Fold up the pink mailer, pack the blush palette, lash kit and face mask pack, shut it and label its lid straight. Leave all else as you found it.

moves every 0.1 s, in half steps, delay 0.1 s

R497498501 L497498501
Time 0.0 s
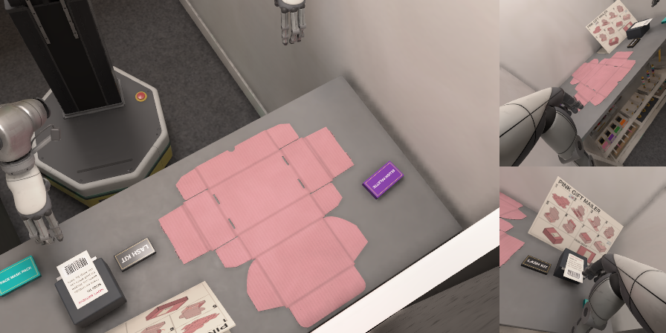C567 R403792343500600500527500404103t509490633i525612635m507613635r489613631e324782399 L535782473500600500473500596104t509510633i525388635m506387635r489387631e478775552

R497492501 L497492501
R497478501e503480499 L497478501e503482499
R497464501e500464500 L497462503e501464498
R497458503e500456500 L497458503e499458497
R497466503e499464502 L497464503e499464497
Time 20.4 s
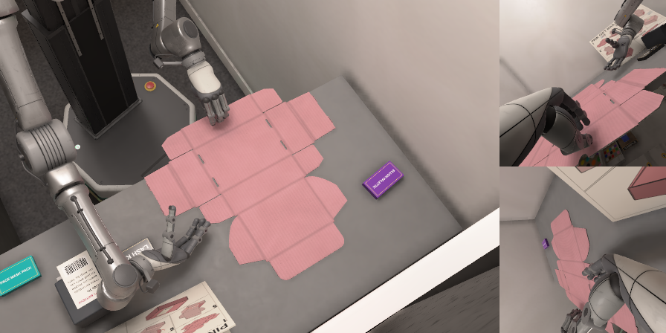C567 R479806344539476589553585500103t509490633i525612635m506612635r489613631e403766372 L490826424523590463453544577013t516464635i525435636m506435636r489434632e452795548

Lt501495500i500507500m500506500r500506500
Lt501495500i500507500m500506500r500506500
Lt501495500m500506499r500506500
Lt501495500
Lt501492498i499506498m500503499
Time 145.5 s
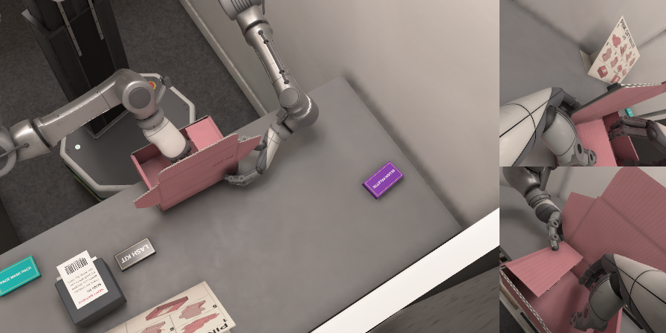C567 R469814389497600503570504429053t513516634i525585635m506588636r489588631e371772372 L501816387403522497487457589065t512491634i525410635m507409635r488408631e505775487

R503490508496486498500 L498504506497502497500
R506484511494476498500 L500504506t501496500
R508478516493468497500
R509474519493466497500
R509474519493466495500
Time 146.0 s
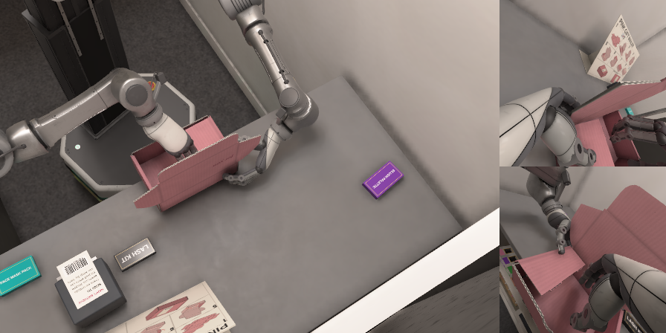C567 R471811391499600498581500442056t513515634i525587635m506587636r489588631e370769369 L501816387403523497487458590064t512489634i525410635m507409635r488408631e505775487

R510474517493464495500e502468470
R509476519493464497500e504466469
R511476520493466497500e507468473
R513478521493466495500
R513478521493464495500 L498502504
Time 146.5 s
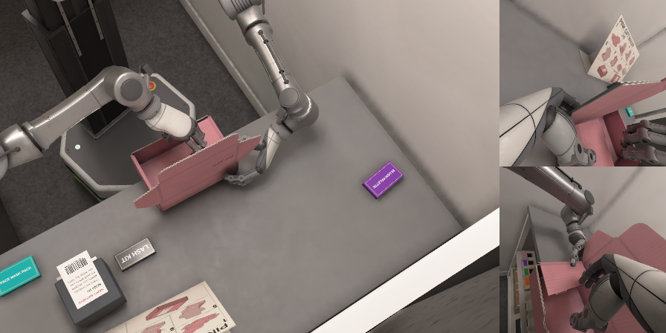C567 R474804395504599491596494472056t513515634i525587635m506587636r489588631e371761362 L501816387403523497487458590064t512489634i525410635m507409635r488408631e505775487

R513482521493464497500
R518482520493466497500
R519486523495466496500
R519490523495464496500
R519494521493464497500
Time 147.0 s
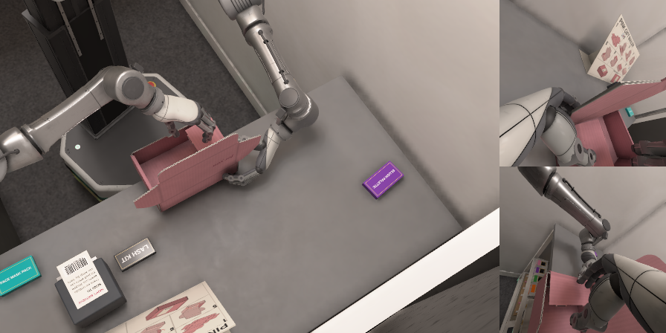C567 R478800400512598486599489506056t513515634i525587635m506587636r489588631e374754356 L501816387403523497487458590064t512489634i525410635m507409635r488408631e505775487

R521498522493464497500
R521502522493466495500
R521506522493466495500
R519510521493466497500 Lt501496500
R524524521494470498500e536482491
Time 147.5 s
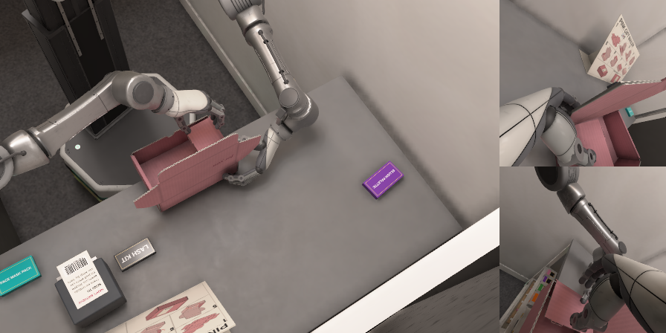C567 R485800406520597484591487539056t513515634i525587635m506587636r489588631e380748353 L501816387403524497487458590064t512489634i525410635m507409635r488408631e505775487

R528542522497478497500t500501500i500499500m500499500e535504504
R519548517499488497500r500499500
R506544507
R500540500t500502500i500499500m500499500r500497500
R499538497500500500500t500508499i500496499m500497499r500496500 L498502504
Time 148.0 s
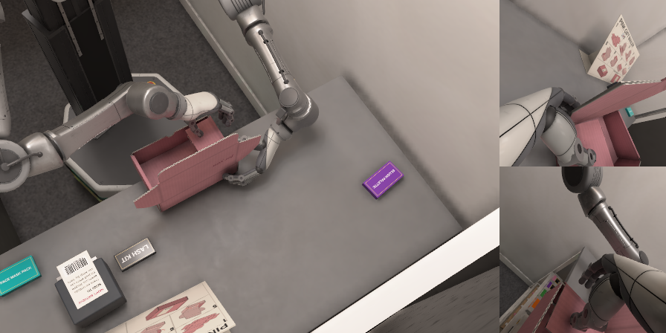C567 R490810410525596485583487555054t513515634i525586635m506587636r489587631e386749354 L501816387403524497487458590064t512489634i525410635m507409635r488408631e505775488

R502538496t501518497i500490499m500494499 Lt500498500
R504536495t502528493i499484497m500491498r500496500
R506532496t502528492i499484497m500490498 Lt500502500
R505530498t501517496i499488498r500493500 Lt500503500
R504526495t498509498i499488498 L499490502500498500500r500501500
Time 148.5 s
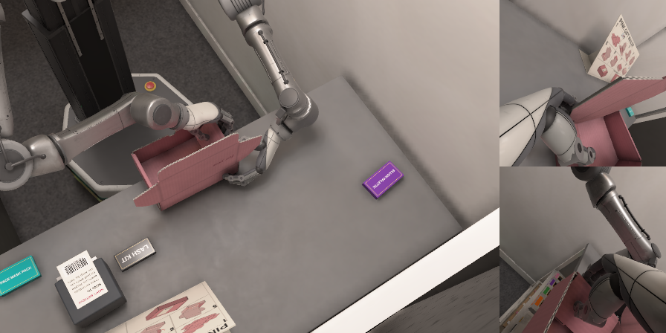C567 R491820408524596485583487555024t517537630i524576634m506577634r489582631e386754357 L501817387403524497487458590061t513486634i525410635m507409635r489408631e505775488

R504524495t497502500m500497500 L501482503
R505524498t497502500i499489497m500497500 L503480503500498500500
R505524498t498509498i499484496m500492499 L506482502
R506522500t499516495i499483496r500496500 L506488502
R506524500t501520493i499485496r500495500
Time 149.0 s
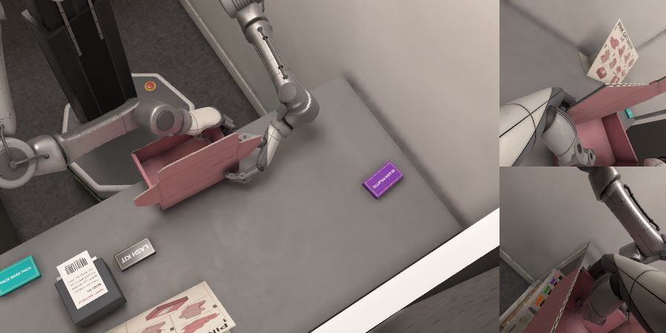C567 R492824408525596486583487555017t517538630i524572634m506573633r489576631e387757359 L501813388403524496486458590063t512489634i525410635m507409635r488407631e506776489

R506526500t501521492 Lt500501500r500502500
R508528501t501522492i499485496m500494499
R508528501t501523491i499484495m500494498r500495499 Lr501503500
R506526500t501522492
R504526502t501522492r500494498
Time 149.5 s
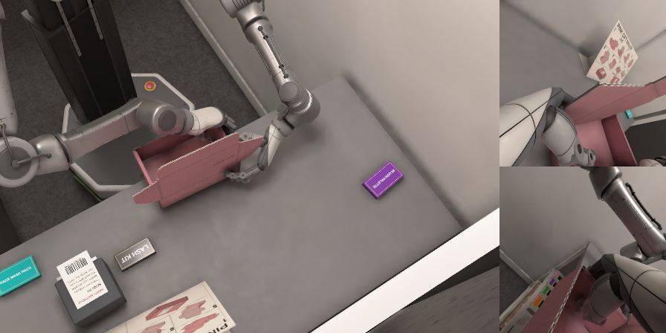C567 R494825408525596485583486555016t517540630i524572634m507572634r489572631e388758360 L502813388403524496486458590064t512489634i525410635m507409635r489408631e506775489

R506526502t501522492
R506524500t501522492 Lr500503500
R506522500t501522492 L502500501499500502500
R504518502t501522492
R502516501t501522492 Lr499503500
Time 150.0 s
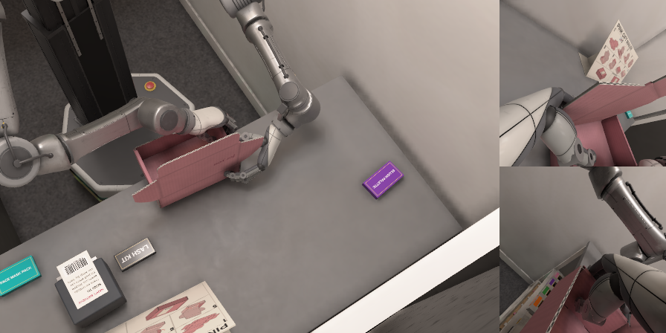C567 R495825408525596485583487555016t517539630i524572634m507572634r489571631e389757360 L502813387403524496486458590064t512490634i525410635m507409635r489408631e506775489

R502512501t501522491
R502510501t501522491
R502508501t501522491 L500498504
Rt501522492
R500512500t501522492 Lr500502500
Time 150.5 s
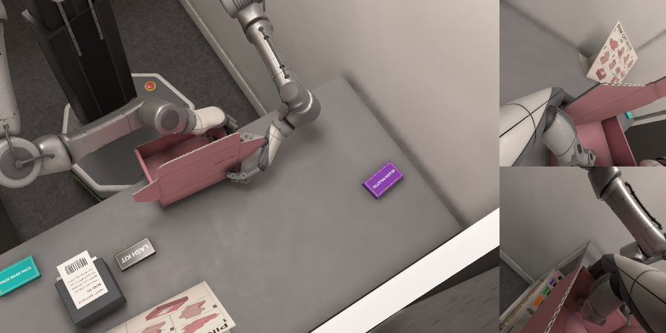C567 R495824408524596485583487555016t517540630i524572634m507572634r489571631e389757359 L502813387403523495486459590064t512490634i525410635m507409635r489409631e506776489

R500516500t501522491
R500520500t501522491
R500524500t501522491 L499500502
Rt501522492
R500524500t501522492
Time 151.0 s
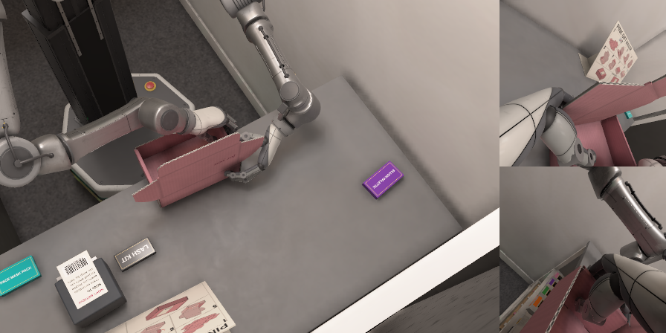C567 R495825408525596485583487555016t517540630i524572634m507572634r489571631e389758360 L502813388403524495486459590064t512490634i525410635m507409635r489408631e506776489

Rt501522492 Lr500504500
Rt501522492
Rt501522492
R500520500t501522492 L501500503
R500516500t501522492 L506502502
R500512500t501522492 L507504503
R500506500t501522492 L506506502
R500504500t501522491 L503506503
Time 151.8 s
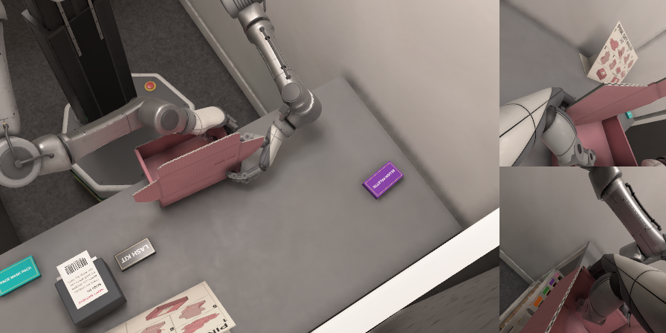C567 R495824408525596485583487555016t517540630i524572635m507572634r489571631e389757359 L503813388403523496486459590064t512490634i525410635m507409635r489409631e506775489

R500502500t501522491 L501504503
R500500500t501522491 Lr500501500
R502498501t501522491
R500496500t501522491
R499496502t501521491 Lr499500500
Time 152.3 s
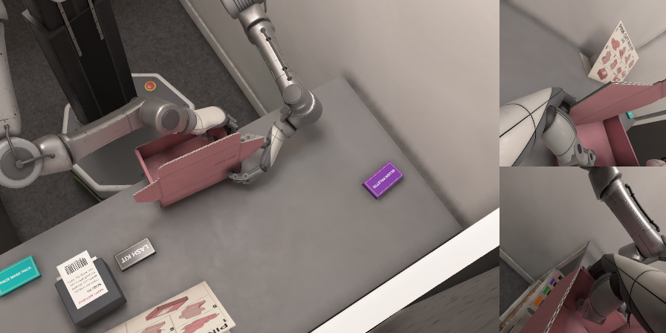C567 R495824408524596485583488555016t517540630i524572635m507572634r489571631e389757359 L504814388403523496486459590064t512490634i525410635m507409635r489410631e506775489

R499496502t500513495i499487496m499495498r500496499
Rt500512496i499489497m499496499r500497499
Rt500512496 Lr500500501
R499500502t500512496
R499502502t501516495i499485496m500492498
R499502502t501516495
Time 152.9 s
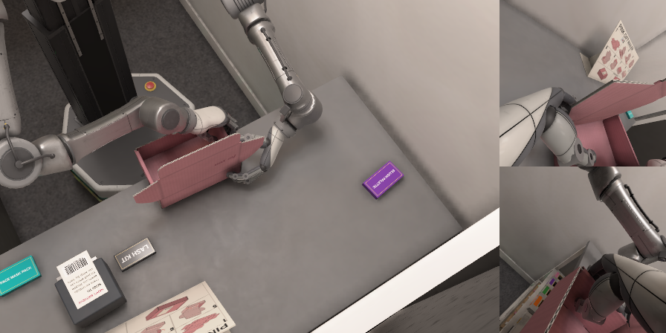C567 R495824408524596485583488555017t517539631i524572635m506572634r489572631e389757359 L504814388403523496486459590064t512490634i525410635m507409635r488408632e506775489

R499502502t501516495
Rt501520492i499484495m500492497 Lr500501499
Rt502523490i499482494r500496499
Rt502527488i498480493m500490496
Rt502527488i498479493r500495499
Rt502526488
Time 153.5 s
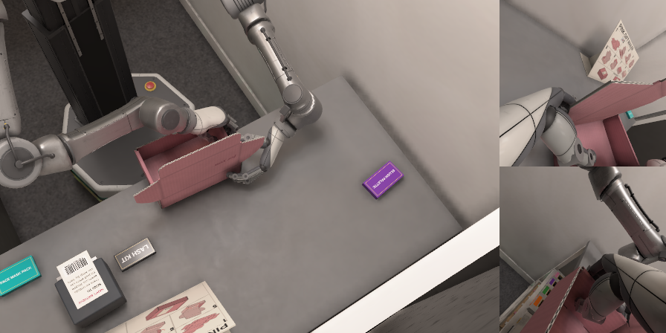C567 R495824408524596485583488554015t517540631i525572635m506571635r489571631e389757359 L503814388403523496486458590064t512490634i525410635m507409635r488408631e506775489

Rt502526488
Rt502526488 L498498504
Rt502526488
Rt502526488
Rt502526489
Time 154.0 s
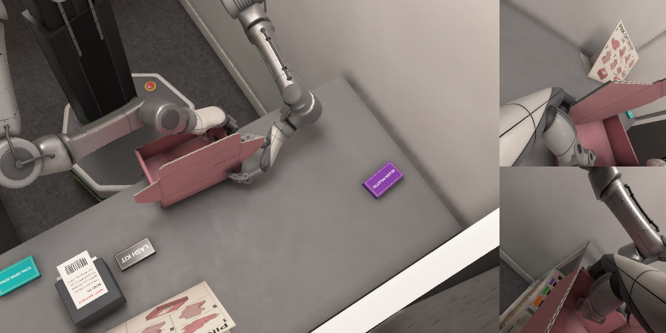C567 R495824408524596485583488555015t517540631i524571635m507571635r489571631e389757359 L503814388403523496486458590064t512490634i525410635m507409635r488408631e506775489

Rt502526489 Lr501502500
Rt502526488
Rt501517493i499486496m500493497r500497499 L501496503500502500500
Rt500504498i500497499m500498499r500499500 L505490498500508500500
Rt500499500i500501500m500501500r500501500 L509486495500512500500r500502501
L516492494
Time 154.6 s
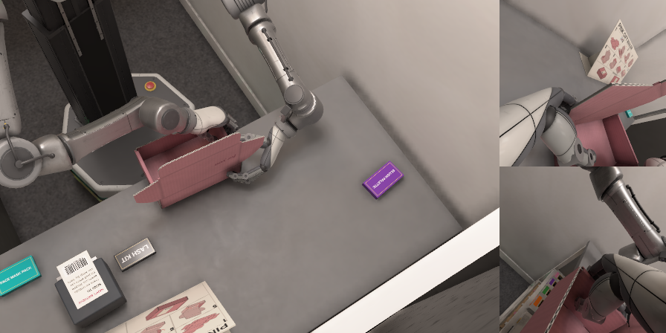C567 R495824408524596485583488555016t517539631i525572635m507572635r489571631e389757359 L504814388403523498488458590064t512490634i525410635m507409635r489409631e507774487

Rt500499500i500501500m500501500r500501500 L519498495r499499500
Rm500501500r500501500 L512506498
Rt499497500i500503500m500504500r500504500 L502510501
Rt498491502i500505500m500505500r500505500 L497512503
Rt498487503i500505500 L497510503
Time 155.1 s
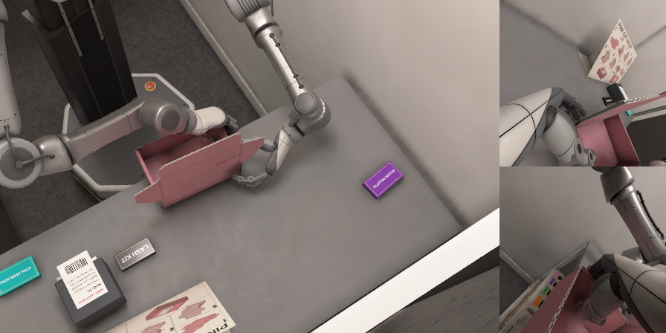C567 R495824408524596485583487555021t517537631i525575635m507574635r489574632e389757359 L507815386403523501491458590064t512490634i525410635m507409635r488409631e510769481

R498498504500502500500t498487503i500502500m500501500 L497510501
R498496504500506500500t498490502m500499500 L497508501
R499496502500506500500t499494501i500498500 L497508503t500499500
R499498502500506500500 L497510503t500497500
R499498502i500499500
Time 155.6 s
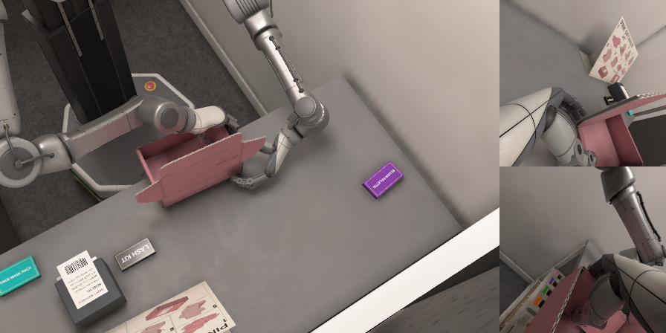C567 R495824408524596485584487552042t513520635i525578636m507578635r489578632e388758360 L507817386403523501491458590066t512492634i525410635m507409635r488409631e509767479

R499500502500504500500t501510499i500497500m500498500r500496500 Lt501495500
R500504500t502520496i499492498m500496499r500495500
R502510501t503530492i499486496m500492497r500495499 Lt501493500
R503514499t503532489i498480494m499488496r500492498 Lt501493501
R501514498t500521492i499483495m499491497r500492498 L498506506t501492501
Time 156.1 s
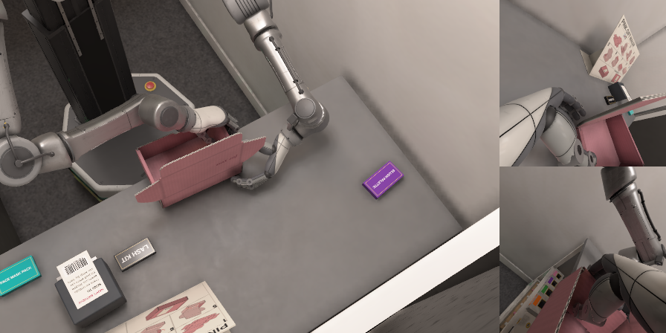C567 R495825409524596484586487550023t516535632i524574634m507575634r489575632e388760362 L507817386403523502491457590067t512492633i525410635m507409635r488409631e509767478

Rt499516495i499485496m500491498
R499510497t498513496i499489497m500493498
Rt497509498i499491499m500496500r500495499 Lt501493500
Rt496504499i500495499m500498500r500498499 Lt501492500
Rt497502500i500497500m500499500r500499500
R500508496t499501500i500499500 Lt501492500
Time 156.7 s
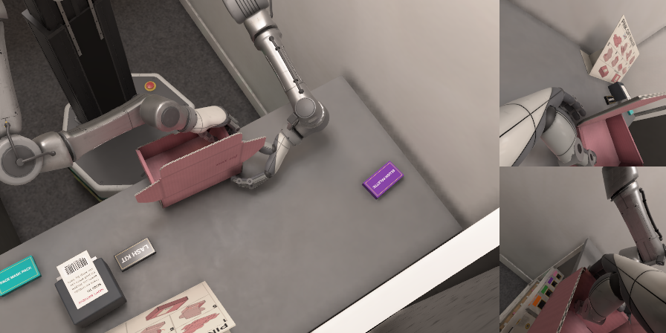C567 R496825409524596484586487550019t516537632i524572635m506572634r489572631e388760362 L507817386403523502492457590066t512491634i525410635m507409635r488409631e509767478

R499504497i500500499m500500499r500499500 Lt501491500
R499502497t500500499i500500499r500501500
Ri500500499m500501499
Rt500499500i500501500m500501500r500501500 Lt502490500
Rt499497500i499503500m500503500r500503500
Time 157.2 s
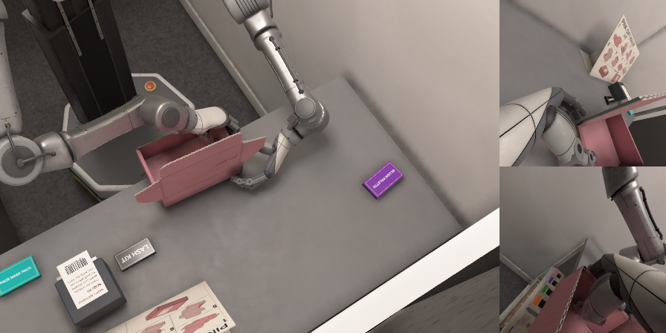C567 R496825408523596484586487550022t516535632i525574634m507574634r489574631e388760362 L507817386403523502492457590066t512491634i525410635m507409635r488409631e509767478

R500502500502500496500t499496500m500503500r500504499
R500502500502500494500r500502500
R501504503503502493500i500499500m500499500 Lt502489499
R502506501503502493500
R502506501503500493500i500498500
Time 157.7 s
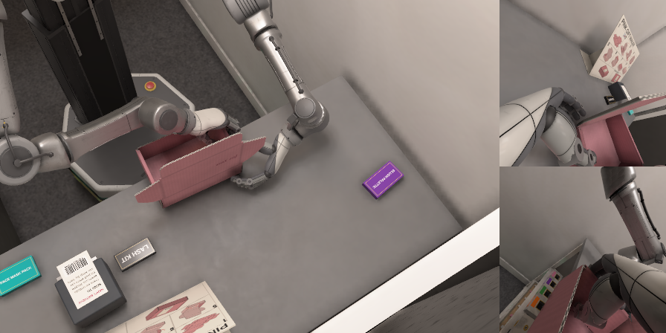C567 R496826408527595485586484549030t516531632i524576634m507577634r489578631e386763363 L507817386403523502492457590066t512491634i525410635m507409635r488409631e509767478

R502504501503500493500 Lt502489500
Rt500501500 Lt502488500
Rt500502500
R501502503
Rt500503500
R502500501 L498506504t502488500
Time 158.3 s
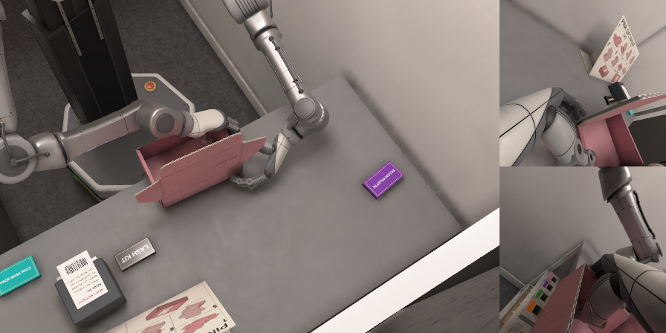C567 R496827408531594487585479548028t515530632i524574634m507575634r489577631e383765366 L507817386403523502492457590065t512490634i525410635m507409635r488409631e509767478

R502498501 Le500506500
Rt501504500e507502488 Lt502488500e501520507
Re509508484 Le503534514
Re507512483 Lt502487500e502540516
R502500501t501505499e506514485 Le501540513
